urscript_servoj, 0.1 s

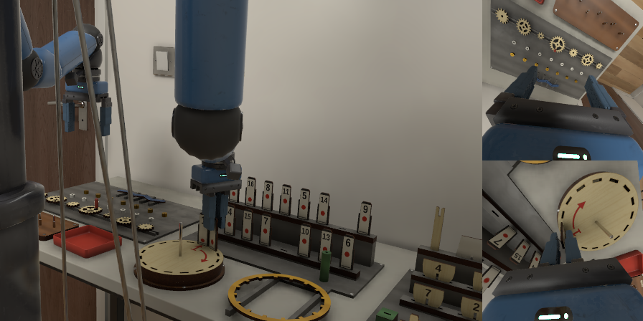R joints -17 -2 93 0 -91 -35, 407 -115 90, 0 0 -100, -79 61 0, 16. L joints 9 23 84 0 -107 -9, 565 296 224, 0 0 -100, 0 100 0, 94. Torso joints 845. Base. Camera -555 -462 455, 93 29 -22, 31 -95 6
servoj([-0.2972, -0.0363, 1.6237, 0.0012, -1.5870, -0.6166]) # right
rq_move(212) # right
servoj([0.1650, 0.4056, 1.4603, -0.0001, -1.8661, -0.1650]) # left
rq_move(0) # left
set_torso([0.845])
set_base([0.000, 0.000, 0.0000])

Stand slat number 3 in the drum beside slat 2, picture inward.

servoj([-0.2959, -0.0389, 1.6288, 0.0012, -1.5892, -0.6178]) # right
servoj([0.1650, 0.4052, 1.4611, -0.0001, -1.8664, -0.1650]) # left
set_base([0.000, 0.000, -0.0002])
